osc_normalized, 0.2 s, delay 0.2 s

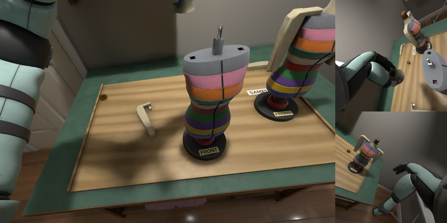R 422 -373 407, 17 2 -98, 98 8 17, 81, tips 13 -20 98, 18 98 99, 3 99 100. L 550 99 375, 0 1 -100, -91 42 0, 24, tips 13 -19 104, 18 -55 106, 3 -56 105. Base. Head 18 31. Camera 245 27 442, 60 27 -75, 29 -95 -10

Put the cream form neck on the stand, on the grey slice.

[0.000, 0.000, 0.000, 0.000, 0.000, 0.000, -1.00, 0.000, 0.000, 0.000, 0.000, 0.000, 0.000, 0.000, 0.000, 0.000, -0.128, -0.142, 0.004, -0.004, -0.011, -0.154, 0.78, 0.000, 0.000, 0.000, 0.000, 0.000, 0.000, 0.000, 0.000, 0.000, 0.000, 0.000, 0.000, 0.000, 0.000]
